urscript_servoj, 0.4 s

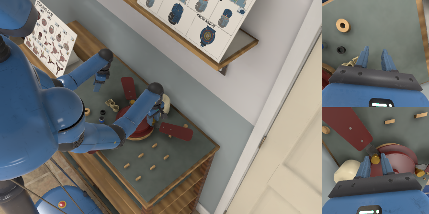R joints -17 31 62 0 -92 -74, 591 -55 898, 0 0 -100, -100 -2 0, 33. L joints 8 21 74 -11 -107 -43, 506 312 888, -24 15 -96, 54 84 -1, 38. Torso joints 776. Base. Camera -131 -797 2284, 45 44 -78, 75 -66 6
servoj([-0.3048, 0.5344, 1.0740, 0.0012, -1.6072, -1.2897]) # right
rq_move(167) # right
servoj([0.1309, 0.3660, 1.2837, -0.1901, -1.8696, -0.7426]) # left
rq_move(153) # left
set_torso([0.776])
set_base([0.000, 0.000, 0.0000])

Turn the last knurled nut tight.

servoj([-0.3079, 0.5343, 1.0738, -0.0060, -1.6061, -2.1789]) # right
set_base([0.000, 0.000, 0.0002])
